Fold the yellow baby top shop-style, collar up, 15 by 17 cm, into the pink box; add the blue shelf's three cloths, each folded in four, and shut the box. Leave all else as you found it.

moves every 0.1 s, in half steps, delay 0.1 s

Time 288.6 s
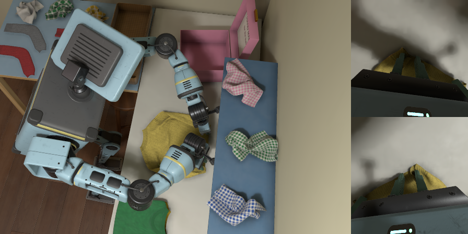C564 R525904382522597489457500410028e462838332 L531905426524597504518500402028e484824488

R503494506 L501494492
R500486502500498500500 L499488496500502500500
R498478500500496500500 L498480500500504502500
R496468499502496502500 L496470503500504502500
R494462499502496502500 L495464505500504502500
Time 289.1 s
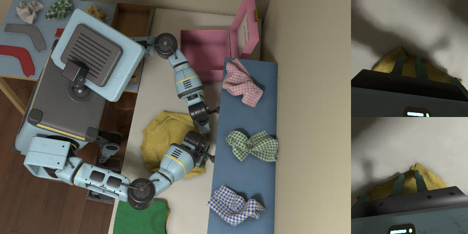C564 R525901383522597490458500409028e462836332 L530902425523597504516500401028e484822487

R493462497500496502500e498474490 L493462505500504502500
R491470495500494502503 L491466505500506502500
R493478495500492500500 L487470506501508504500
R495484493500492500500 L481472505499508506503
R494488487500492500500 L473474508499508508500
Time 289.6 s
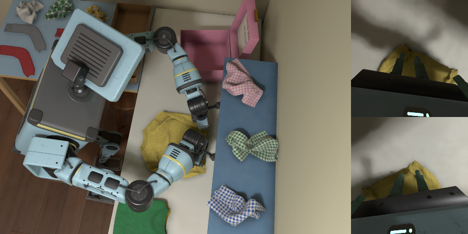C564 R523892381521597492464500407031e461831328 L527892427520598502510500400028e483817492

R493488483500492500503 L465474509501508508505e495478521
R493488481500492498500 L457476511501508508500e495478521
R495490479500492498500 L449476512501508508500e492480526
R495492479500492500500 L447478512499508508500e492478526
R492494477500490500504 L443480511499508508503e492482526
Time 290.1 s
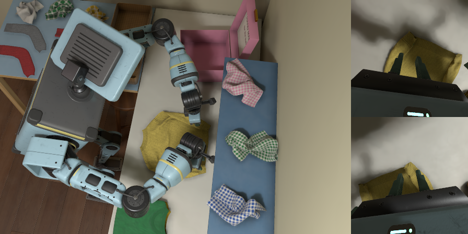C564 R521890376522597494471500404034e458829322 L515885430513599501502501400033e481811499

R492490475500490500500 L443476511501508508500
R492492475500492500500 L441480511501510508500
R494494475500492500500 L445482512501510508500
R495496479500492500504 L449484512499508508503
R495496481498492500500 L453484509500508510500
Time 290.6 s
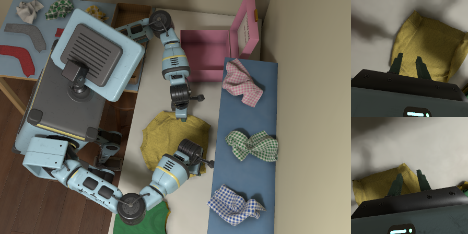C564 R519888369523597496479500402042e455829315 L500879433507600500494500400039e479808506

R495496483498492498500 L457486509501508508500
R496496484500492498500 L465490507501508508500
R496496488500492500500 L474492504501508508500e497492505
R499498494500494500500 L486494502
R500500498500498500503 L496498501500502502500
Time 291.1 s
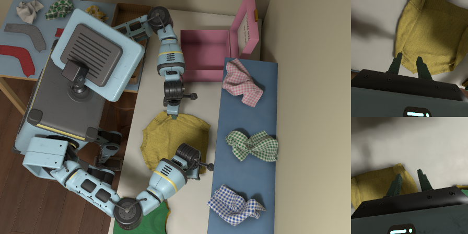C564 R518887366524597497486500401042e453828312 L492876434501600500487500401039e478806508

R500500500
hold
hold
hold
L489506492
L477514485
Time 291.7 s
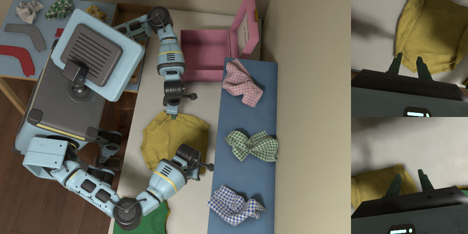C564 R518887366524597497486500401045e453828312 L492877434500600500487500401039e478807508

L470518478
L466520475
L459522472
L457526470
L457528470
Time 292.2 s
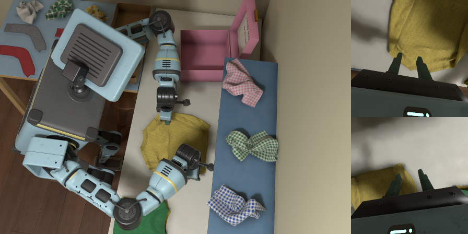C564 R518887366524597497486500401045e453828312 L484881428500600500487500401039e480808503

L457528468e508506462
L455528469e508506460
L457528470e506506459
Re502500502 L462528474e504512463
R498504500 L466530477e507520467
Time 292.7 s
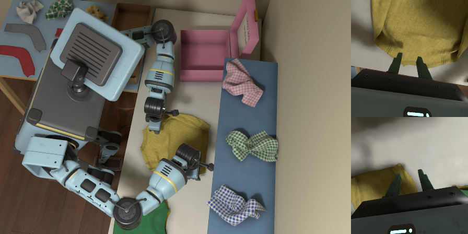C564 R518887366524597497486500401045e453829312 L471890419500600500487500401039e482811490

L476524477e504512471
L479530485
L486530488
L491530491
L493534493
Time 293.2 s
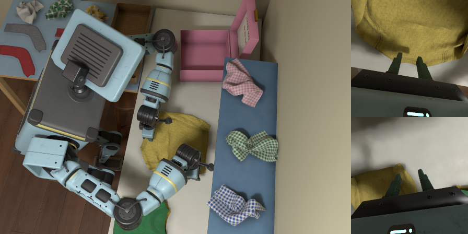C564 R518887366524597497486500401045e453828312 L465897414500600500487500401039e483816484

L493534493
L495532493
L495530495
L495522497
L496514499
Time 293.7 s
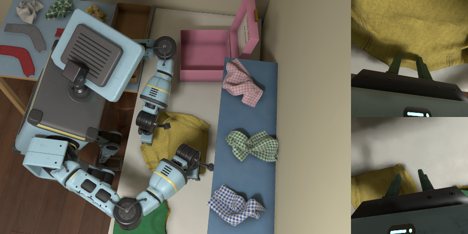C564 R518887366524597497486500401045e453828312 L463905413500600500487500401039e484821481

L498508498
hold
L494504501
L490504502
L486506502500500500500
